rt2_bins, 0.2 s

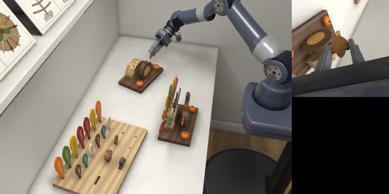R 650 -231 183, 49 63 -60, 18 60 78, 37. Base. Camera 377 1083 1096, 17 -72 -68, -97 -23 0

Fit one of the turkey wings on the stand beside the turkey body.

0 125 92 122 144 124 125 252 128 128 128
